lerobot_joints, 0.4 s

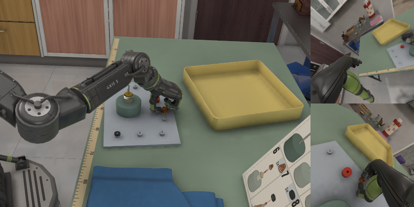R joints 62 49 -60 83 52 -63 31, 612 -310 8, 1 0 -100, 100 2 1, 9, tips 17 27 107, 18 57 109, 6 44 69, -9 40 61, -21 39 55. L joints 122 25 -79 105 88 -99 80, 425 36 321, 0 0 -100, -100 0 0, 96, tips 15 12 123, 21 -106 124, 4 -106 125, -13 -107 122, -28 -104 102. Torso joints 298. Base. Camera 241 -1106 674, 31 75 -59, 93 -36 4
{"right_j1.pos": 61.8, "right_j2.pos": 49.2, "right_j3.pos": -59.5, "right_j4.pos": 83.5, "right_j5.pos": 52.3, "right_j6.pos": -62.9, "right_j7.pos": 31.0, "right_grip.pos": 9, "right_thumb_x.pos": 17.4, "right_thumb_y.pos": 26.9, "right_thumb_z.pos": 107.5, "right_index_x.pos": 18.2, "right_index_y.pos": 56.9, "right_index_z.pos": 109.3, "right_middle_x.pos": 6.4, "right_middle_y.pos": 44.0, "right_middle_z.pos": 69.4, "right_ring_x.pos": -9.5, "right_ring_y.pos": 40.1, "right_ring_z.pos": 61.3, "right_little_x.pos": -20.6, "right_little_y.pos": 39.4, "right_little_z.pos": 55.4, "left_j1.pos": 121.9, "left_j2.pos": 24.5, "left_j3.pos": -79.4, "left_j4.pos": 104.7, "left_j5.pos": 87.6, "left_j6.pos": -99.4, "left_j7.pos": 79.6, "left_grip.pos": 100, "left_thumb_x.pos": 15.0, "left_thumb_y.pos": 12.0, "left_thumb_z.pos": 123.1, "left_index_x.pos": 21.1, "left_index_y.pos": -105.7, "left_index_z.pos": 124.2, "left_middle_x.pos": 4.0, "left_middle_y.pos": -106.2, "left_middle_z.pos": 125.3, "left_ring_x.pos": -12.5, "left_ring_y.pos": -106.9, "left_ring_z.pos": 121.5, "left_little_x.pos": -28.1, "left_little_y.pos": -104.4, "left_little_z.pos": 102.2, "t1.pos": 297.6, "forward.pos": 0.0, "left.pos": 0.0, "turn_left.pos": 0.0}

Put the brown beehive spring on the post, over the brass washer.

{"right_j1.pos": 62.1, "right_j2.pos": 49.2, "right_j3.pos": -59.4, "right_j4.pos": 83.6, "right_j5.pos": 52.5, "right_j6.pos": -63.3, "right_j7.pos": 31.0, "right_grip.pos": 0, "right_thumb_x.pos": 17.2, "right_thumb_y.pos": 30.3, "right_thumb_z.pos": 104.8, "right_index_x.pos": 19.5, "right_index_y.pos": 48.6, "right_index_z.pos": 105.1, "right_middle_x.pos": 6.4, "right_middle_y.pos": 44.0, "right_middle_z.pos": 65.1, "right_ring_x.pos": -9.5, "right_ring_y.pos": 40.1, "right_ring_z.pos": 58.3, "right_little_x.pos": -20.6, "right_little_y.pos": 39.6, "right_little_z.pos": 53.0, "left_j1.pos": 121.9, "left_j2.pos": 24.5, "left_j3.pos": -79.3, "left_j4.pos": 104.7, "left_j5.pos": 87.6, "left_j6.pos": -99.4, "left_j7.pos": 79.6, "left_grip.pos": 100, "left_thumb_x.pos": 15.0, "left_thumb_y.pos": 12.0, "left_thumb_z.pos": 123.1, "left_index_x.pos": 21.1, "left_index_y.pos": -105.7, "left_index_z.pos": 124.2, "left_middle_x.pos": 4.0, "left_middle_y.pos": -106.2, "left_middle_z.pos": 125.3, "left_ring_x.pos": -12.5, "left_ring_y.pos": -106.9, "left_ring_z.pos": 121.5, "left_little_x.pos": -28.1, "left_little_y.pos": -104.4, "left_little_z.pos": 102.2, "t1.pos": 297.6, "forward.pos": 0.0, "left.pos": 0.0, "turn_left.pos": 0.0}
